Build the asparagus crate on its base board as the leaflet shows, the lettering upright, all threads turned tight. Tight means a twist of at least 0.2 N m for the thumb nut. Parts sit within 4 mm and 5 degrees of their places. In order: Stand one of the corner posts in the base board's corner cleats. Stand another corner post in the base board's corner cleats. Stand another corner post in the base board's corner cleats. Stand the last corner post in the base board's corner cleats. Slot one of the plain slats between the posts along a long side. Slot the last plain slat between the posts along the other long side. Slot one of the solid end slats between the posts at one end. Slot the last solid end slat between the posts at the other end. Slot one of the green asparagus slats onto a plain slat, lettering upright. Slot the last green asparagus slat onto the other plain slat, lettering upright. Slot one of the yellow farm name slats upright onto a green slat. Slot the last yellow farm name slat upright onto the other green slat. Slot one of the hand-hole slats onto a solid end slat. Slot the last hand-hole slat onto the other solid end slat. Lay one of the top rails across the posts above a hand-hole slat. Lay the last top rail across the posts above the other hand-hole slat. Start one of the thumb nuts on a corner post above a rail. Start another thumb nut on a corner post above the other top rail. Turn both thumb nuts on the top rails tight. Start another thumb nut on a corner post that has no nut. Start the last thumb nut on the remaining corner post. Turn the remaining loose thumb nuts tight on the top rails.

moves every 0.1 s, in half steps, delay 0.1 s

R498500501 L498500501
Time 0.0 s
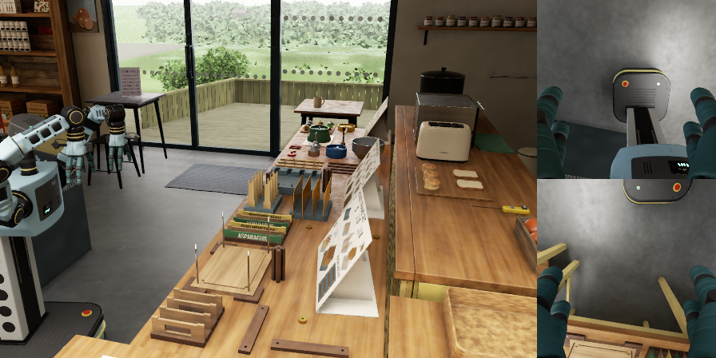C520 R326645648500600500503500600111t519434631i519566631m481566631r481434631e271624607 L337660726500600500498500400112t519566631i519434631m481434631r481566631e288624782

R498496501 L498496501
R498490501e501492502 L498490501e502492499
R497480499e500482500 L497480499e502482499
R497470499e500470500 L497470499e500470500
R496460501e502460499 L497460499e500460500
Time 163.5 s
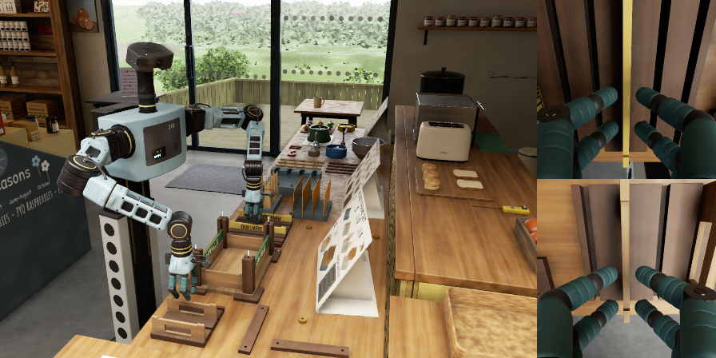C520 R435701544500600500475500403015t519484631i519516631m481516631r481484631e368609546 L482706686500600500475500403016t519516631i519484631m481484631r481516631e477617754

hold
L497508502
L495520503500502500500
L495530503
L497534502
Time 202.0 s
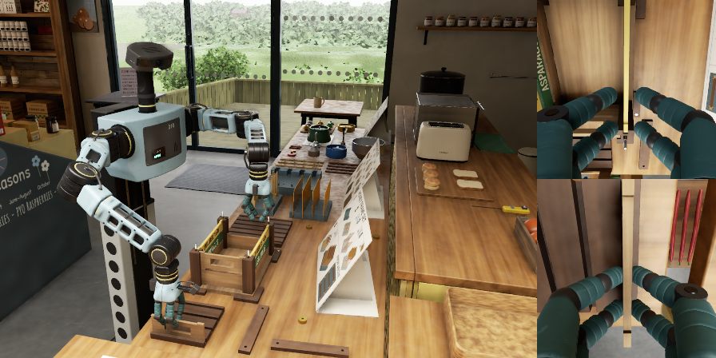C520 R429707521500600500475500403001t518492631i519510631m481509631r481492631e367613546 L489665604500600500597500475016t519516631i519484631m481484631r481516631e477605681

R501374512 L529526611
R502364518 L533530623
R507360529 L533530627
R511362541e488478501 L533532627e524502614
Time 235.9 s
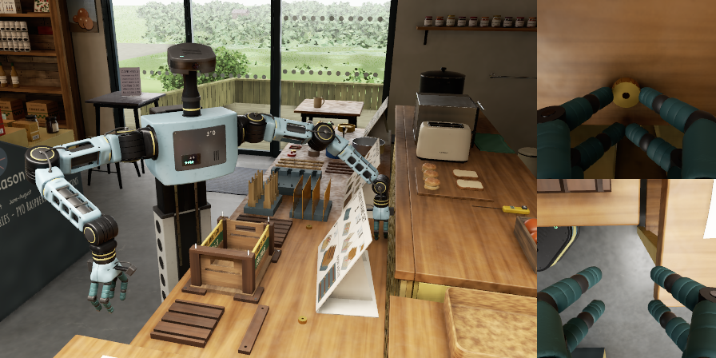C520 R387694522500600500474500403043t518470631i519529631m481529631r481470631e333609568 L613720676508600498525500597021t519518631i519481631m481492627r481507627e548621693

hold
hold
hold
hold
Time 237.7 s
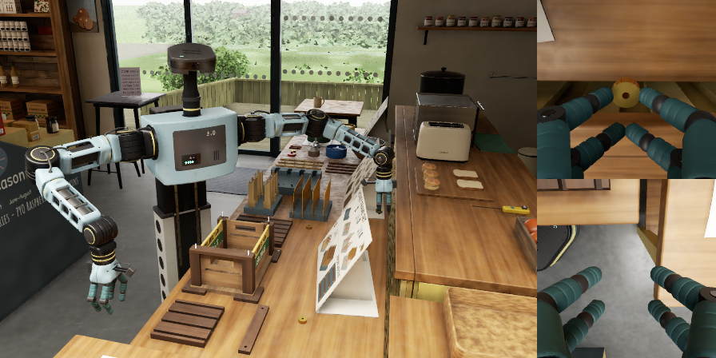C520 R387694522500600500474500403043t518470631i519529631m481529631r481470631e333609568 L614688676509600497525500597020t519518631i519481631m481492627r481507627e544611709

L497404502
L497428502
L498458501
L498478501
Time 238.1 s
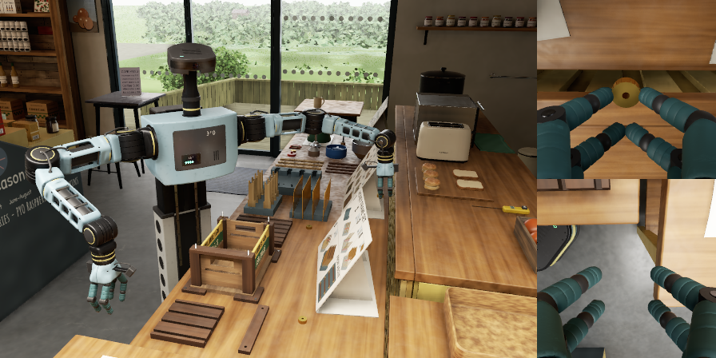C520 R387694522500600500474500403043t518470631i519529631m481529631r481470631e333609568 L613673676509600498525500597020t519518631i519481631m481492627r481507627e542610713

hold
hold
hold
hold
B499499505
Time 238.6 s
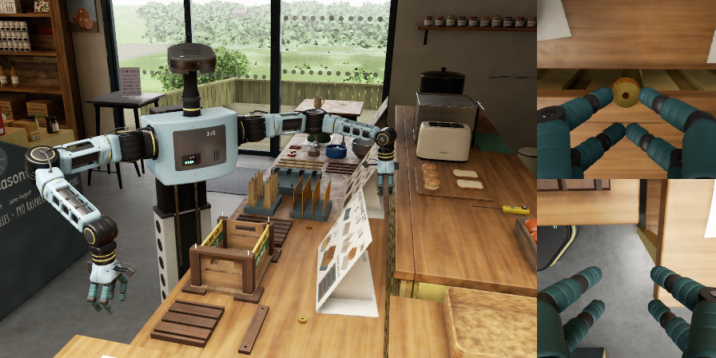C520 R387694522500600500474500403043t518470631i519529631m481529631r481470631e333609568 L614672676508600498525500597020t519518631i519481631m481492627r481507627e542610713

B498496513
B497492523
B496489533
B495487542
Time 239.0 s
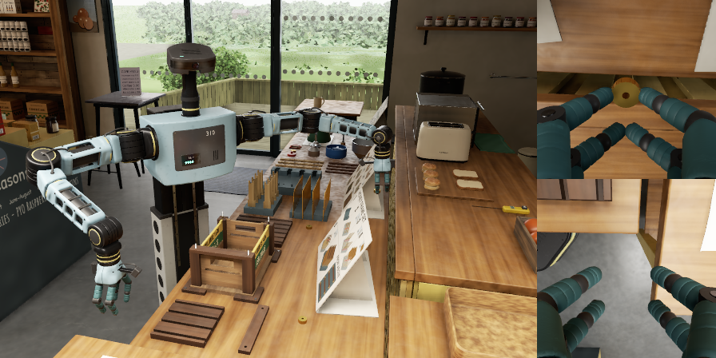C520 R392694520500600500479500402043t518470631i519529631m481529631r481470631e335609565 L611672685508600498520500598020t519518631i519481631m481492627r481507627e538610717

B495485550
B494482557
B493479564
B492477570
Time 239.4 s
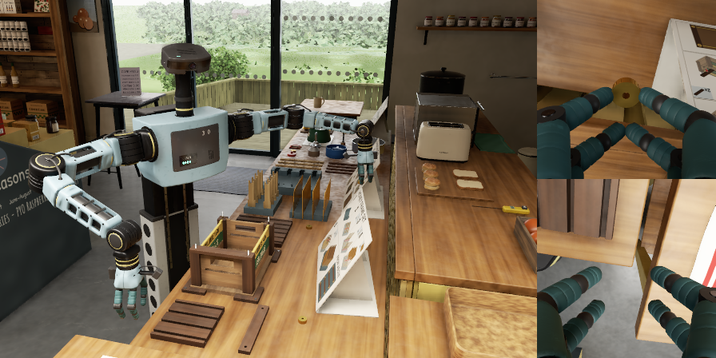C520 R407694515500600500495500400043t518470631i519529631m481529631r481470631e343609551 L598672712508600499505500600020t519518631i519481631m481492627r481507627e522610732

B492476575
B492475579
B491475581
B491474582
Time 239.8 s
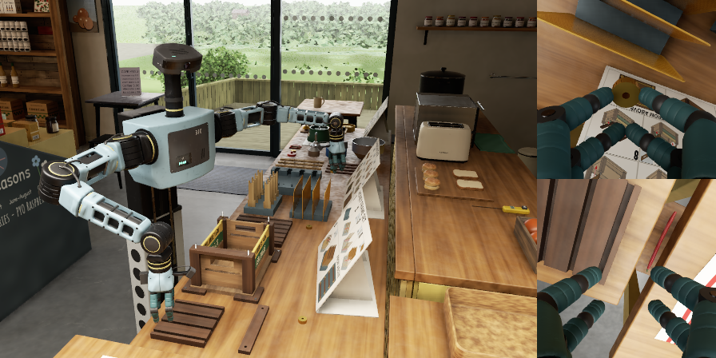C520 R430694513500600500517500402043t518470631i519529631m481529631r481470631e359609534 L571671747508600501482500598020t519518631i519481631m481492627r481507627e494610749

B491474582
B492474581
B492475579
B492476575
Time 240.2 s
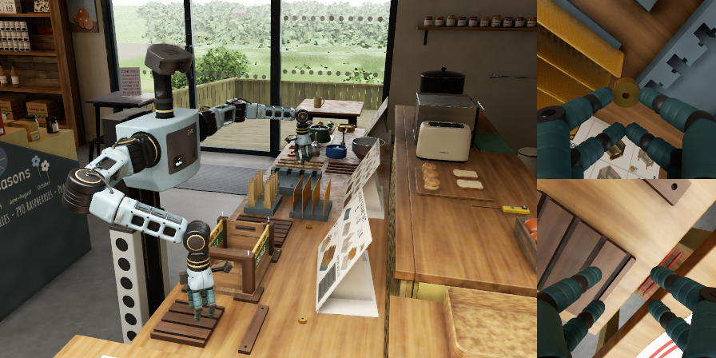C520 R455694516500600500541500409043t518470631i519529631m481529631r481470631e381609519 L535672778508600503459500591020t519518631i519481631m481492627r481507627e460610761

B492478570
B493480564
B494482558
B494484551
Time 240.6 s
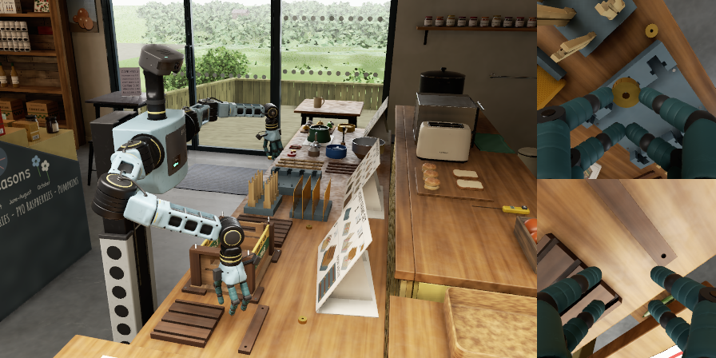C520 R474694523500600500558500419043t518470631i519529631m481529631r481470631e403609511 L499671795507600505441500581020t519518631i519481631m481492627r481507627e428610764

B495486543
B496489533
B497493524
B498496514
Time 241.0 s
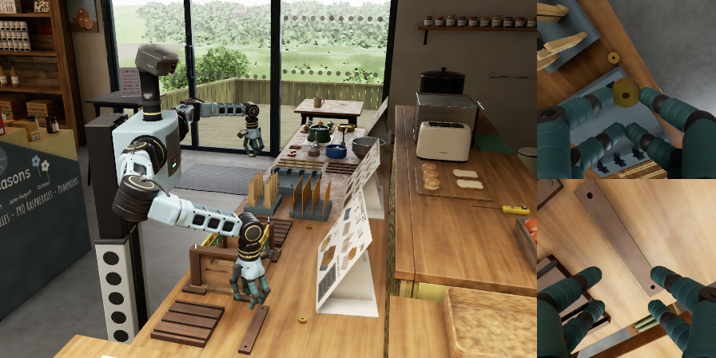C520 R485694528500600500568500426043t518470631i519529631m481529631r481470631e417609508 L478671802507600506432500573020t519518631i519481631m481492627r481507627e409610762

hold
hold
hold
hold
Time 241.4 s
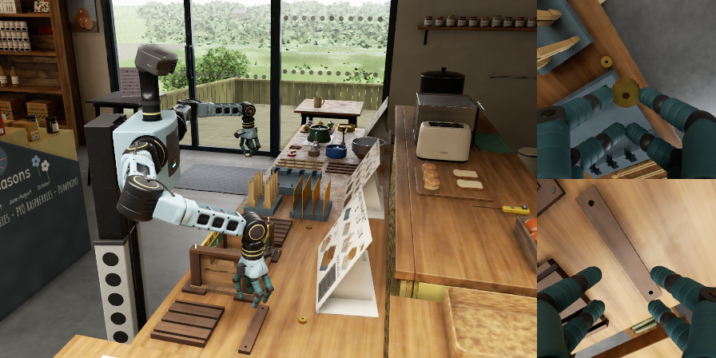C520 R487694530500600500569500427043t518470631i519529631m481529631r481470631e419609508 L475672803506600506431500572020t519518631i519481631m481492627r481507627e405610761

hold
R497508499500488500500t500499500i500502500m500502500r500499500
R499518503500472500500
R502538506500450500500
R503556508500432500500r500499500
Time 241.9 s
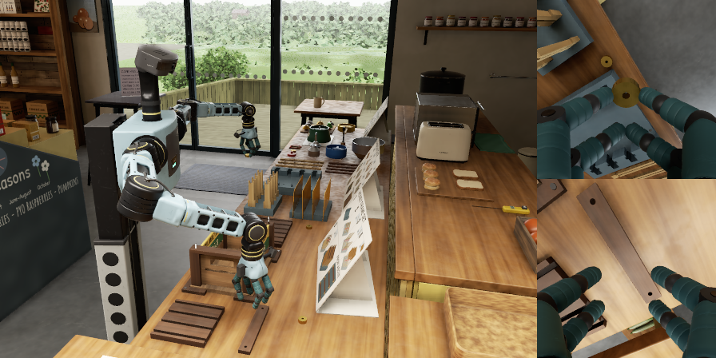C520 R486695530500600500573500431044t518470631i519530631m481530631r481470631e420609508 L475671803506600506431500572020t519518631i519481631m481492627r481507627e405610761

R503576508500426500500
R502586506500432500500
R501578504502452499500
R498562501501472497500
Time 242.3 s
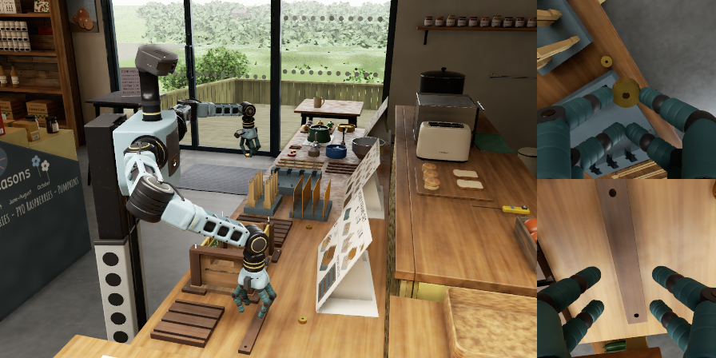C520 R487706531499600500593501463045t518469631i519531631m481531631r481469631e426611510 L475672803506600506431500572020t519518631i519481631m481492627r481507627e405610761

R497536499
hold
hold
R497502499500500500500
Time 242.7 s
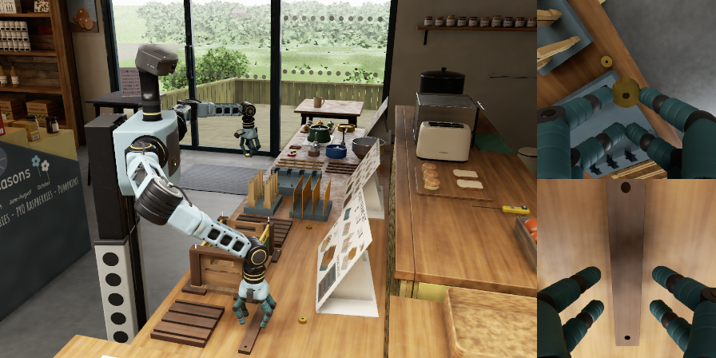C520 R487714531500600500597500475045t518469631i519531631m481531631r481469631e429613511 L475672803506600506431500572020t519518631i519481631m481492627r481507627e405610761

hold
hold
R500510500
R500522500
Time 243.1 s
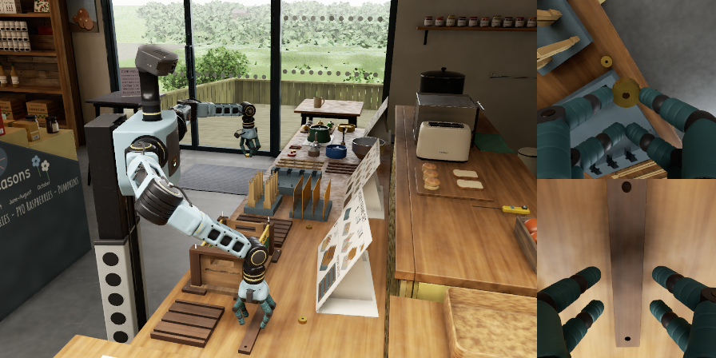C520 R487714531500600500597500475045t518469631i519531631m481531631r481469631e430613511 L475672803506600506431500572020t519518631i519481631m481492627r481507627e405610761

R500532500
R500532500
R499524498
R497512499
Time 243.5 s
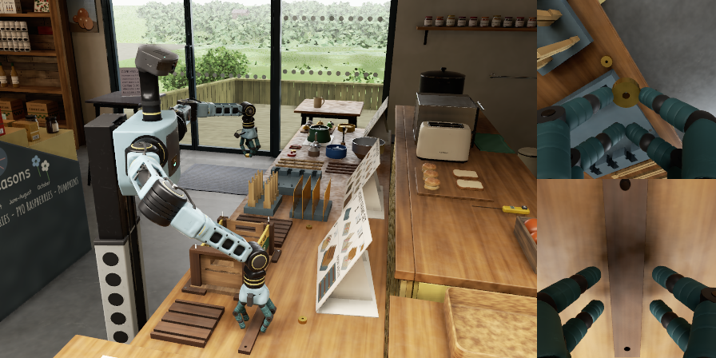C520 R488719531500600500597500475045t518469631i519531631m481531631r481469631e432615512 L475672803506600506431500572020t519518631i519481631m481492627r481507627e405610761

hold
Rt500506500i500495500m500495500r500506500
Rt500512500i500489500m500489500r500512500
Ri500489500m500489500
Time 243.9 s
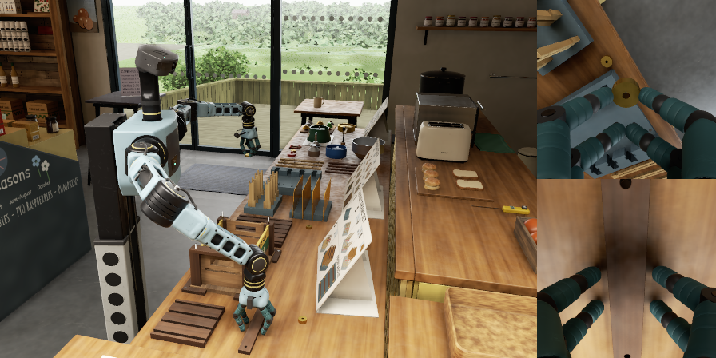C520 R487720531500600500597500475044t518470631i519531631m481530631r481470631e433615513 L475672803506600506431500572020t519518631i519481631m481492627r481507627e405610761

Rt500505499i500491499m500491499r500509498
Rt500512495i500480493m500480493r500519492
Rt500521491i500468485m500468485r500531485
Rt500522490i500466483m500466483r500533483
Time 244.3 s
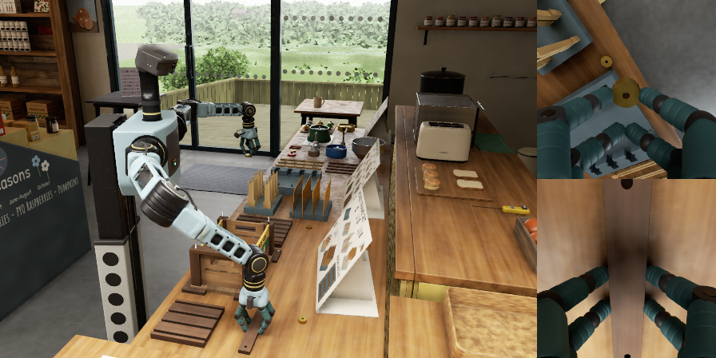C520 R487720531500600500597500475029t518478631i519524631m481524631r481478631e433615513 L475672803506600506431500572020t519518631i519481631m481492627r481507627e405610761

Rm500466483
hold
hold
R499482498
R499460498
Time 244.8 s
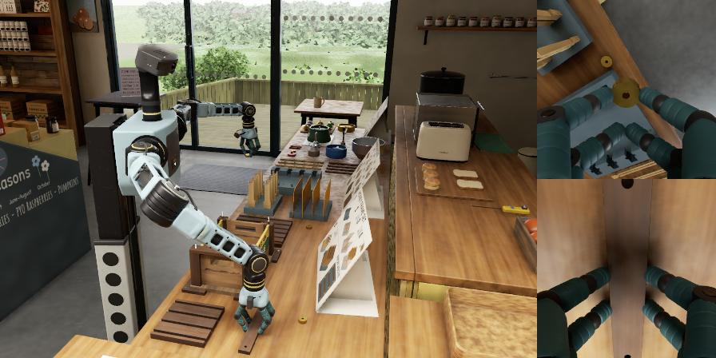C520 R487720531500600500597500475027t518479630i519523630m481523631r481479630e433615513 L475672803506600506431500572020t519518631i519481631m481492627r481507627e405610761

R498428501
R499402506500502500500
R497382509500504500500
R497370517501508502500
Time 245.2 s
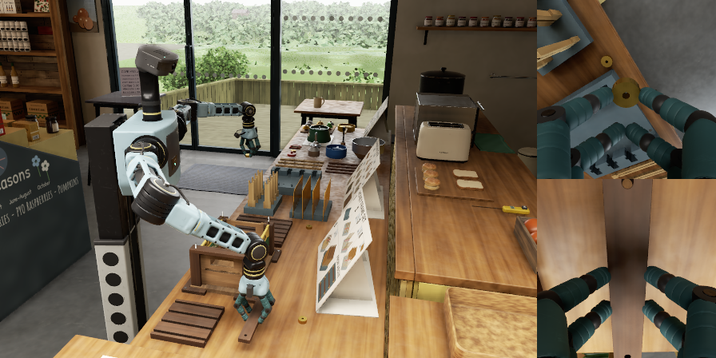C520 R488709532501600500597499474027t518479630i519523630m481523631r481479630e428612511 L475672803506600506431500572020t519518631i519481631m481492627r481507627e405610761

R495368528501512502500
R493368539501518502500
R489378556498524501500
R487388574499532503500
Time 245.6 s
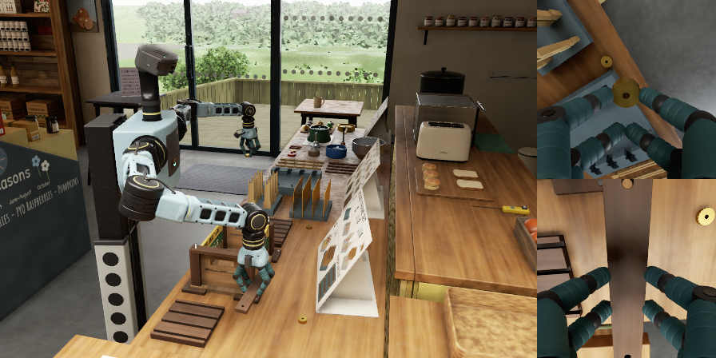C520 R487687537501600500595499467027t518479630i519523630m481523631r481479630e420609508 L475672803506600506431500572020t519518631i519481631m481492627r481507627e405610761

R485408595499540503500
R483430613501548502500
R480458624501554502500e561478522
R478480631500558500500e571476527
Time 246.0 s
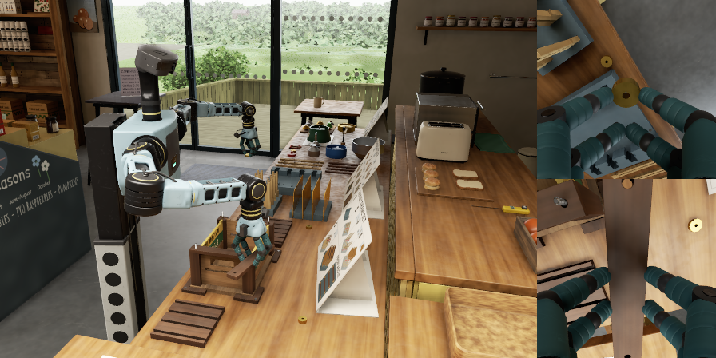C520 R485673552500600500585500447027t518479630i519523630m481523631r481479630e422607508 L475672803506600506431500572020t519518631i519481631m481492627r481507627e405610761

R478496636500558500500e586476538
R478502638503560501500t500520492i500466483r500532484e593480548
R476506639503560501500e597480558
R476506639503560501500
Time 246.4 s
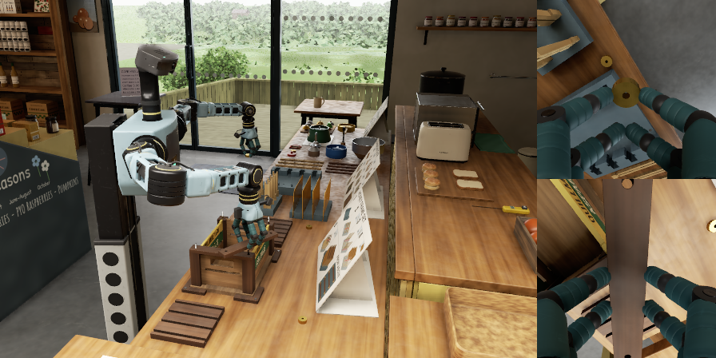C520 R482672574500600499563499422027t518479630i519523630m481523631r481479630e435603514 L475672803506600506431500572020t519518631i519481631m481492627r481507627e405610761

R475506638502560499500
R477506637502560499500
R476508639503560501500
R476508639503558501500e586496609
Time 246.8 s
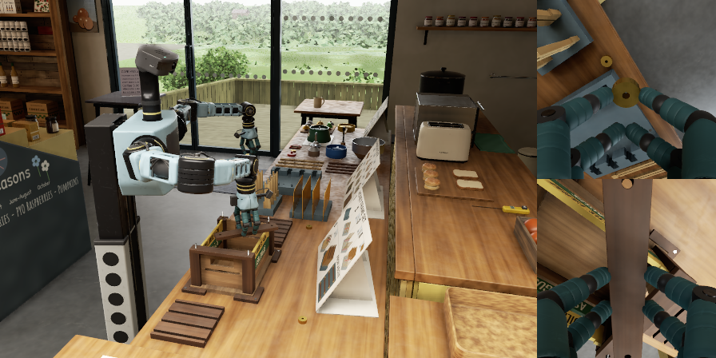C520 R479673597500600499534499406027t518479630i519523630m481523631r481479630e451601525 L475672803506600506431500572020t519518631i519481631m481492627r481507627e405610761

R476508639504558499500e577496617
R477506637503558498500
R479506633503558498500
R478504624502554499500
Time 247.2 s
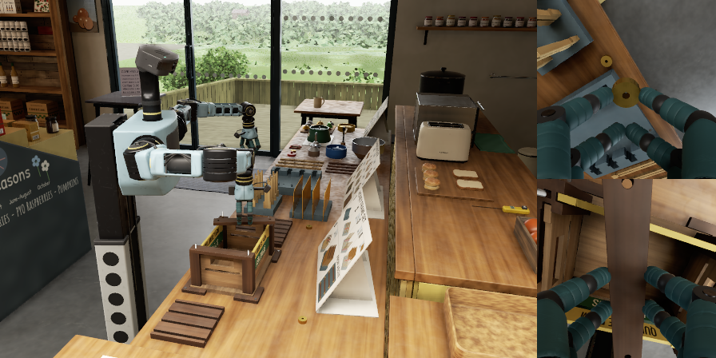C520 R476674619500600499501499400027t518479630i519523630m481523631r481479630e464600543 L475672803506600506431500572020t519518631i519481631m481492627r481507627e405610761

R482504602503544501500
R486502575503532501500
R489502544503520501500
hold
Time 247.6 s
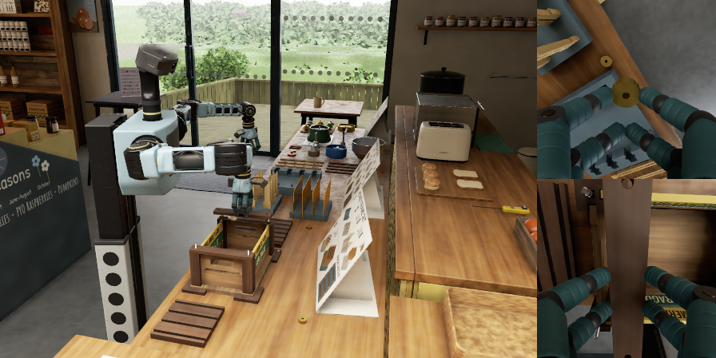C520 R474675635500600499478499403027t518479630i519523630m481523631r481479630e470601560 L475672803506600506431500572020t519518631i519481631m481492627r481507627e405610761

R496500505
R498498501502500499500
hold
hold
hold
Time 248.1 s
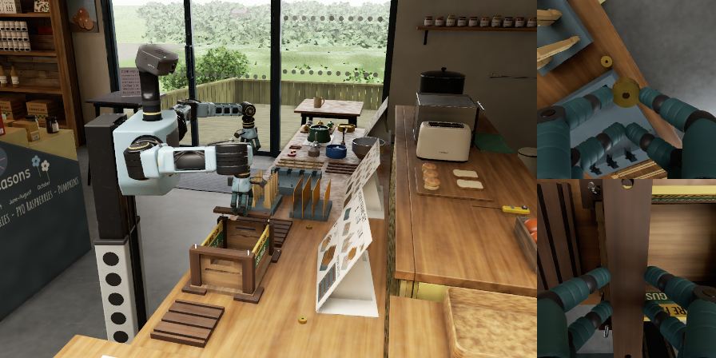C520 R474675637500600500475500403027t518479630i519523630m481523631r481479630e471602562 L475672803506600506431500572020t519518631i519481631m481492627r481507627e405610761

R503502512
R508506526498500501500t500519493i500466482m500466482r500531485
R510508537497500502500
R510510537496500501500
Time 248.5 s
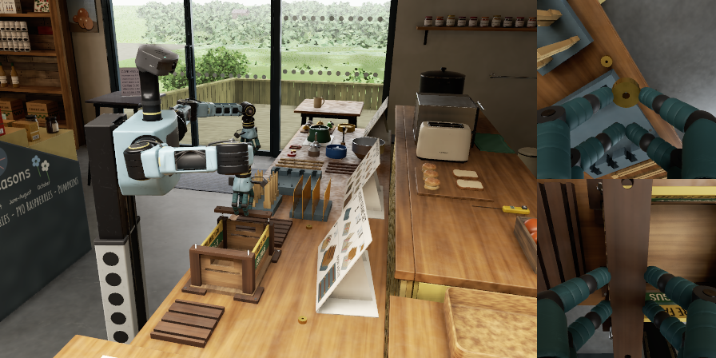C520 R475676639499600499475499403027t518479630i519523630m481523630r481479630e471602564 L475671803506600506431500572020t519518631i519481631m481492627r481507627e405610761

R506512527
R503516515
R501518504
R499518498
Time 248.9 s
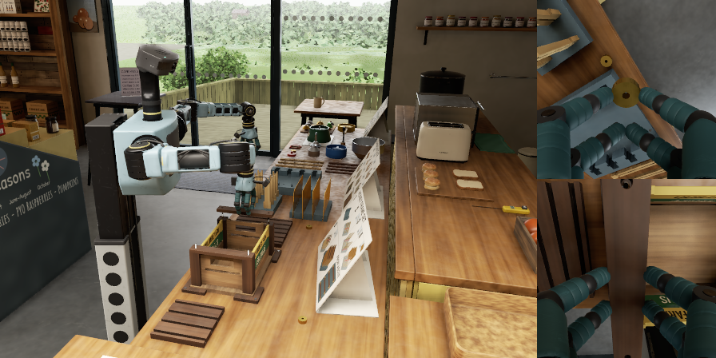C520 R476678644499600497475497403027t518479630i519522630m481522630r481479630e472604571 L475672803506600506431500572020t519518631i519481631m481492627r481507627e405610761

R499512498
Lt500493498i499514495
R497502499
hold
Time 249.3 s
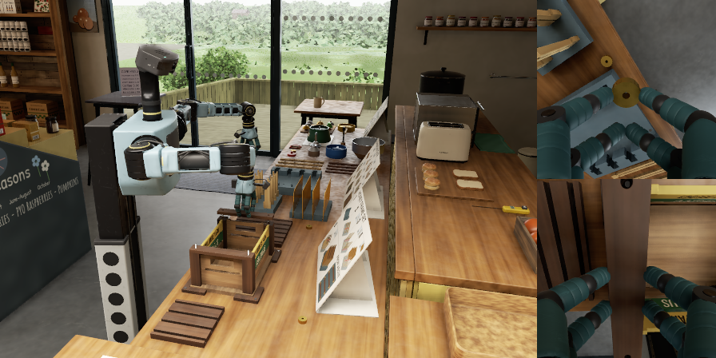C520 R476680644499600497475497403027t518479630i519522630m481522630r481479630e472605571 L475672803506600506431500572020t519518631i519481631m481492627r481507627e405610761

hold
hold
R498510497
R498522497
R498530497
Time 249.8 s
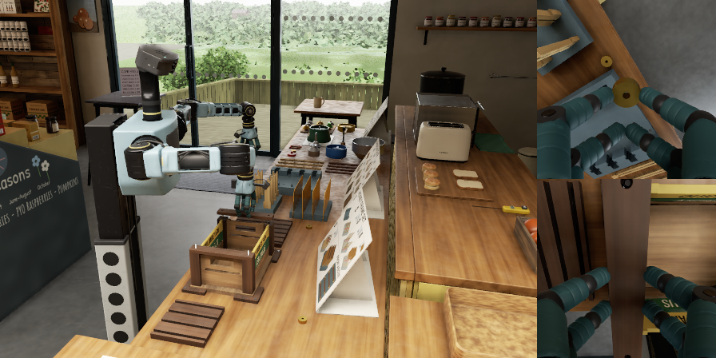C520 R476680644499600498475497403027t518479630i519522630m481522630r481479630e472605571 L475672803506600506431500572020t519518631i519482631m481492627r481507627e405610761

R498528497
R498518497
R498508497
hold
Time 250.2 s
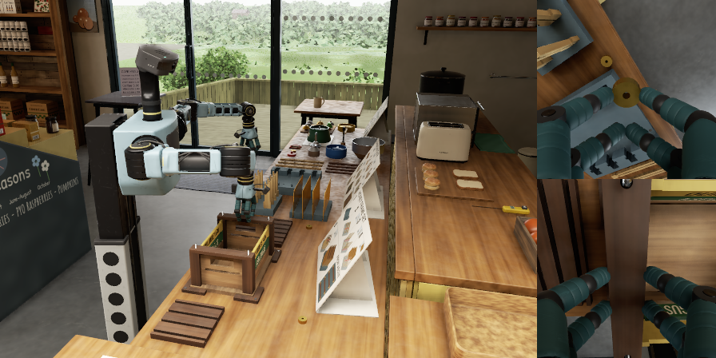C520 R476685644499600497475497403027t518479630i519522630m481522630r481479630e472607572 L475672803506600506431500572020t519518631i519482631m481492627r481507627e405610761

hold
Rt500510497i500482493m500482493r500517494
Rt500501500i500501500m500501500r500501500
Rt500498500i500502500m500502500r500498500
Rt500496500i500504500m500504500r500496500
Rt500494500i500505500m500505500r500493500
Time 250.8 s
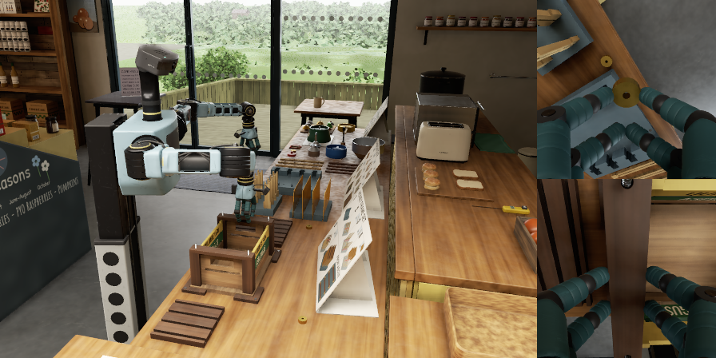C520 R476685644499600498475498403031t518478630i519525630m481525630r481477631e472608572 L475672803506600506431500572020t519518631i519482631m481492627r481507627e405610761

Rt500493500i500506500m500505500r500493500
Rt500495501i500503501
Rt500498501r500498501
R498490497m500501501
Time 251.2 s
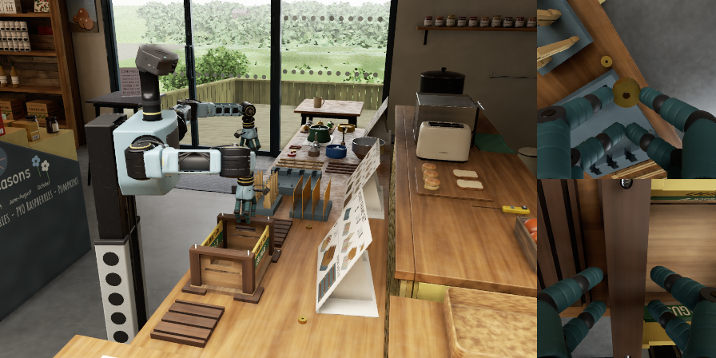C520 R476685644499600498475497403043t518470630i519530630m481529630r481471631e472608572 L475672803506600506431500572020t519518631i519482631m481492627r481507627e405610761

R498474497
R502450489501502502500
R510426472
R522424444501504502500t500505500i500495500m500495500r500506500
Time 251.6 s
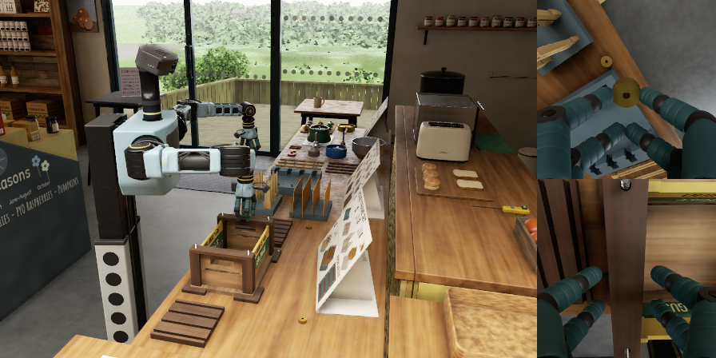C520 R476682643499600498475498403043t518470631i519530631m481530631r481470631e472606571 L475672803506600506431500572020t519518631i519482631m481492627r481507627e405610761

R534444412501506502500
R545476388501508502500t500505500i500495500m500495500
R550504377502510503500t500503499i500495499m500495499r500505499
R550524374502510503500t500509497i500486496m500486496r500514496e467508401
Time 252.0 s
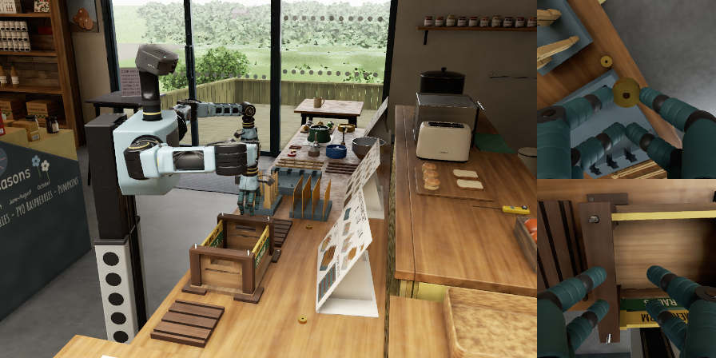C520 R481672632499600499473499404034t518475631i519526631m481526631r481475632e470601558 L475672803506600506431500572020t519518631i519482631m481492627r481507627e405610761

R551536376501510502500t500501500i500499500m500498500r500501500e465512413
R550542377501510502500e462516419
R550546377501510502500e463516431
R550546377499510503500e463518438
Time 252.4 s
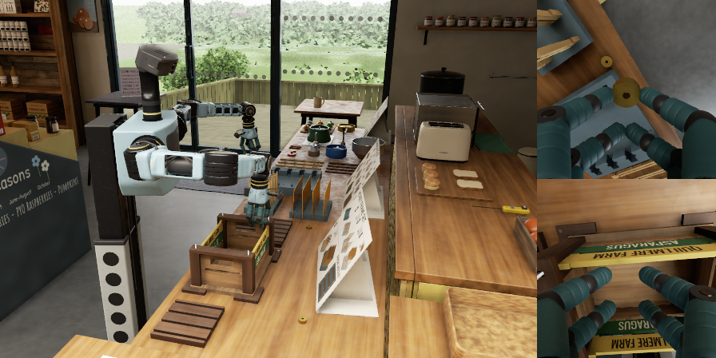C520 R490677612497600501467500406026t518478631i519520630m481521630r481480631e464603542 L475672803506600506431500572020t519518631i519482631m481492627r481507627e405610761

R551546376499508503500 Le504498499
R551544376501508502500r500499500
R550546377501510502500
R550548377500510500500
